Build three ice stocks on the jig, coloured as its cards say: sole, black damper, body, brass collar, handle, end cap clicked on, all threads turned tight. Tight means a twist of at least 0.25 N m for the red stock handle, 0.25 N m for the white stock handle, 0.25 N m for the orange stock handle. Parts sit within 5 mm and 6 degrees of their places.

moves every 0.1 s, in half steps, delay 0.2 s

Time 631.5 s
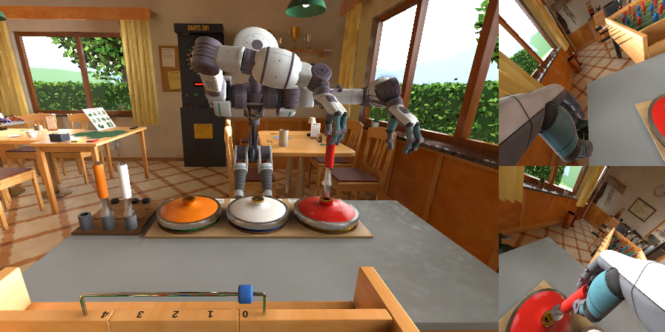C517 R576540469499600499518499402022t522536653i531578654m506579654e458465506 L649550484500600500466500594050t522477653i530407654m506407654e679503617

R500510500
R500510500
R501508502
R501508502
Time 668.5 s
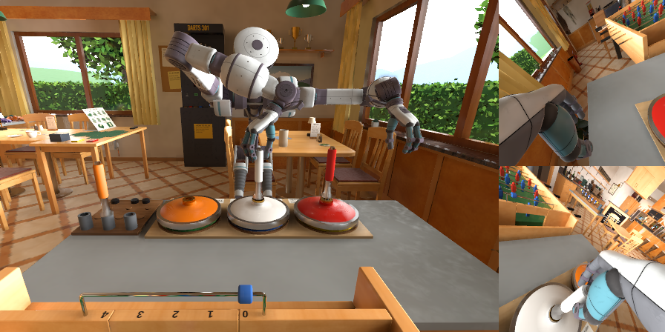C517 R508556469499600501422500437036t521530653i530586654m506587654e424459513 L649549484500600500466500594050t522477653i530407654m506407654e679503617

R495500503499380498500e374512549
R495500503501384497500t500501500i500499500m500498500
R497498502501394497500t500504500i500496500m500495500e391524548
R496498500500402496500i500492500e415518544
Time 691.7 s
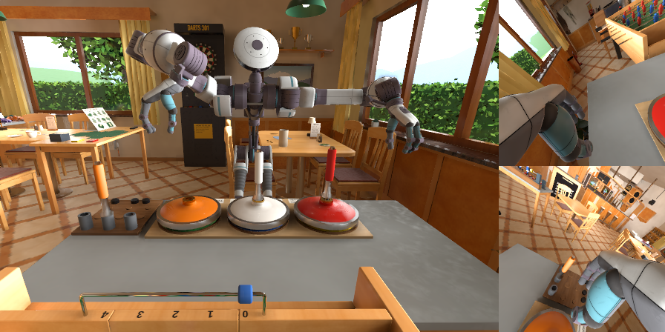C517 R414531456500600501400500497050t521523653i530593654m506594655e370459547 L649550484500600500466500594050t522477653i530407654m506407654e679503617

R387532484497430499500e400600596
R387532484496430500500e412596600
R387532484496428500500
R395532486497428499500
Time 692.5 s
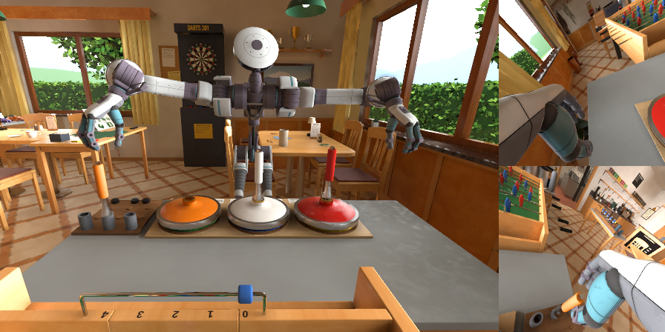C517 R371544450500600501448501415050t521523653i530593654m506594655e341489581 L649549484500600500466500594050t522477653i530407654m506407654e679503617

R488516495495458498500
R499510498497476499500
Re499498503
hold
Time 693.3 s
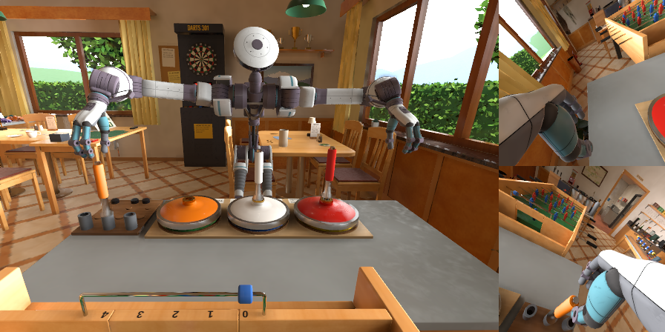C517 R366548449500600500483500401050t521523653i530593654m506594655e339492585 L649550484500600500466500594050t522477653i530407654m506407654e679502617

R502524499
R502542499
R500550500
R500552500
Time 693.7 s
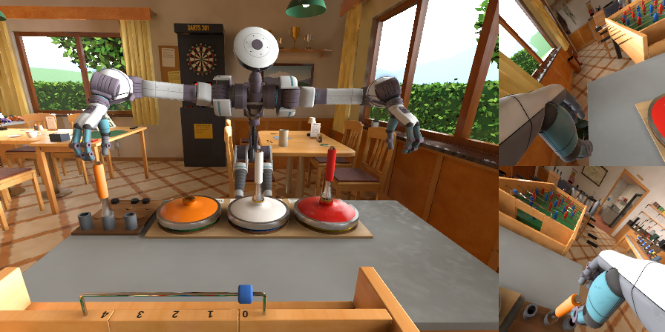C517 R366552449500600500483500401050t521523653i530593654m506594655e339493585 L649550484500600500466500594050t522477653i530407654m506407654e679502617

R500548500
R500536500502500499500
R500526500t500501500i500499500m500498500e502498496
R500516500t500505500i500496500m500495500e501498497
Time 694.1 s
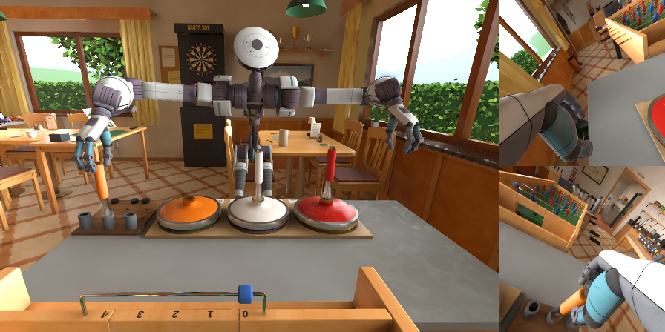C517 R366562449500600500483500401050t521523653i530593654m506594655e339495585 L649550484500600500466500594050t522477653i530407654m506407654e679502617

R501510502t500508500i500492500m500492500e500500500
R500504500t500510500i500490500m500490500e500500500
Rt500510500i500489500m500489500e500500500
Rt500509500i500490500m500490500
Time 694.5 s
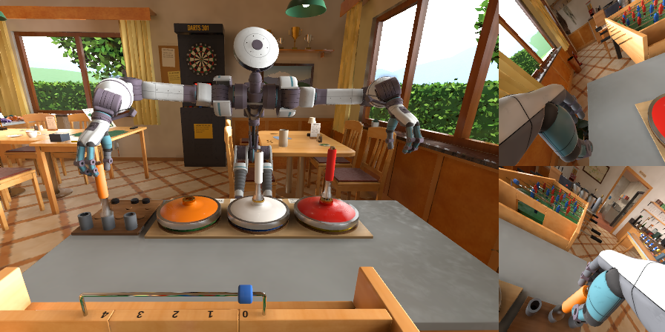C517 R366564449500600500483500401035t522530653i530585654m506585655e339495584 L649549484500600500466500594050t522477653i530407654m506407654e679503617

Rt500504500i500496500m500500499
Rt500503499m500499499
Rt501513496i499493497m500495498
Rt501516495i499490496m500493498 L497500499
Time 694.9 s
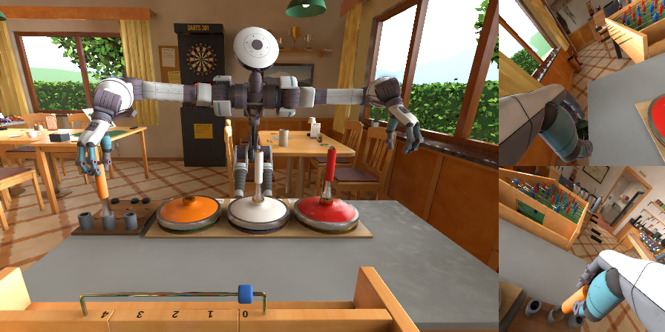C517 R366564449500600500483500401026t521535653i530580655m506581655e339495584 L649550484500600500466500594050t522477653i530407654m506407654e679503617

R500496500500496500500 L489498497
R500488500500492500500t501516496i500489497m501492498 L476494495
R500472500500488500500t501518495i500488497 L458490491500498500500
R500456500500486500500t502520494i500487496m501491497 L443486489500496500500
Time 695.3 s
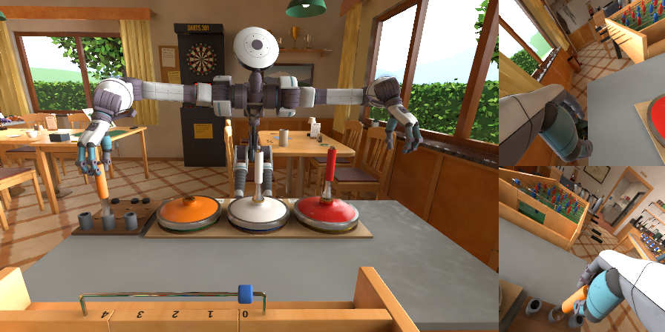C517 R366564449500600501486501401023t522536653i530579654m505580655e339495584 L647549483500600500466500594050t522477653i530407654m506407654e679503616

R500436500500484500500t502523493i499486495m501490496 L426484487
R505420502500482500500t502524492i499485495 L415480484500498500500
R535422505500482500500e502478503 L406478480500498500500
R568436510500484500500 L400476478500496500500
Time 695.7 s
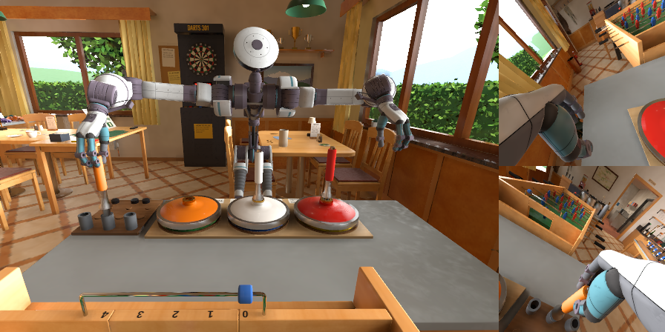C517 R366552449500600500497500400022t522536653i530577654m506579655e339494586 L633546480500600500464500593050t522477653i530407654m506407654e679504607

R593452514500484500500 L399478479
R603464515500482500500 L400478478500498500500e478498409
R607472518502482499500 L399478479500498500500e475498408
R608474517501482497500 L399476479500496500500e467496401
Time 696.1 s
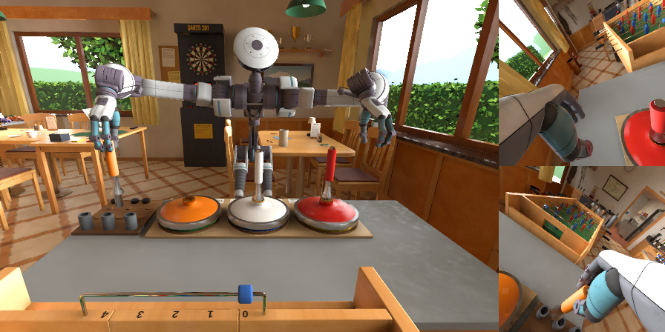C517 R383542451500600500509500400022t522536653i530578654m506579655e340490584 L612541476500600500462500592050t522477653i530407654m506407654e675505590

R607478518501484497500 L399480479e465500402
R608478517500484500500e512478473 L400478478500498500500e462494404
R609486518500482500500e516478468 L407488482502498499500e458496409
R607478515499482498500e518474467 L417486483500498500500e457492421
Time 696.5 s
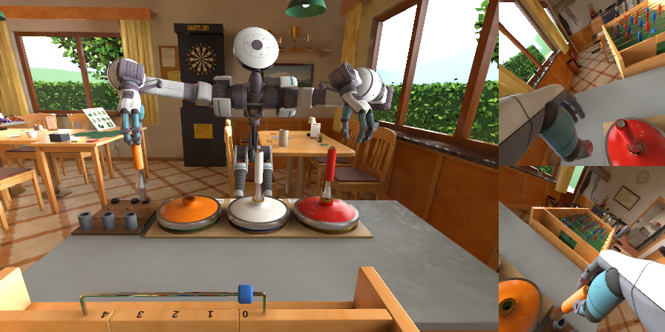C517 R405538455500600500521500402022t522536653i530578654m506579655e342487579 L592537472500600500460500592050t522477653i530407654m506407654e668505570

R597490516502482499500e519480464 L436500488500498500500
R587494515502482499500e516486468 L454502492500498500500
R569502512499482498500e513494474 L475508496500496500500
R549510509499484498500e507498484 L490510499
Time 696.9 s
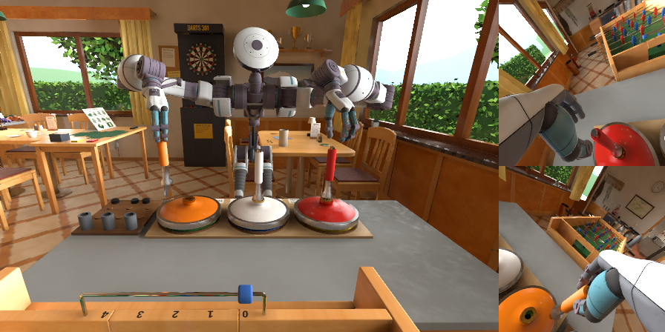C517 R425536458500600500533501406022t522536653i530578654m506579655e346483572 L578536469500600500458500591050t522477653i530407654m506407654e661504557

R526514506499488498500 L498508501
R511512503502490499500
R503506501
L500500500
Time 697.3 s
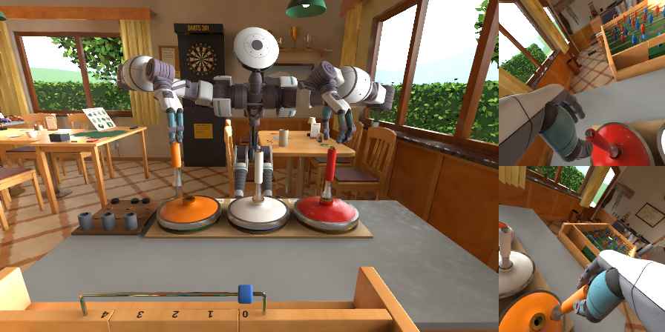C517 R432538459500600500542500409022t522536653i530578654m506579655e347483570 L576537469500600500457500590050t522477653i530407654m506407654e660504555

hold
hold
hold
R507500512 L503510501
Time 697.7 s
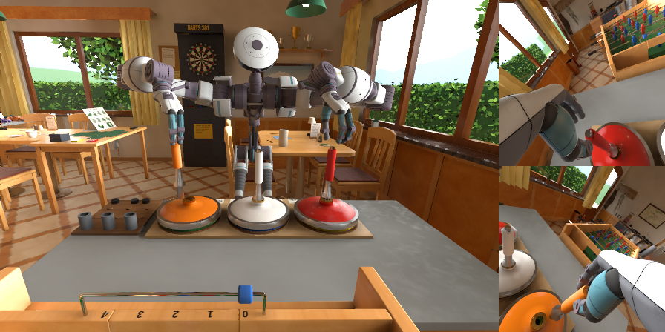C517 R432539459500600501543500410022t522536653i530578654m506579655e347483569 L576537469500600500457500590050t522477653i530407654m506407654e660504555

R514502524498500501500 L504522500
R523506540 L503540501
R527508547 L501550502
R523514540 L501552502
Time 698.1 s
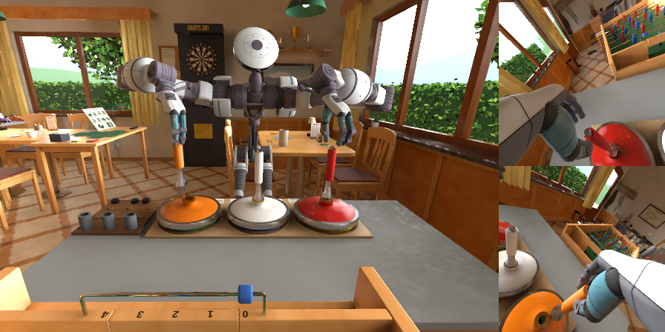C517 R435539463500600500543500410022t522536653i530578654m506579655e346483571 L577542469500600500457500590050t522477653i530407654m506407654e661506556

R517516525499500498500 L503546501
R507516512 L500536500
R503514505500500500500 L500526500
R498510501e502496499 L500516500
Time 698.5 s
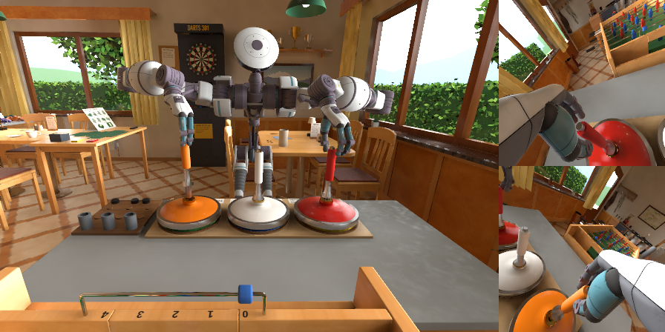C517 R438543469500600499542499409022t522536653i530578654m506579655e345485573 L577551469500600500457500590050t522477653i530407654m506407654e661510557

R500508500 L501510502
R500512500
R500516500
R497516499
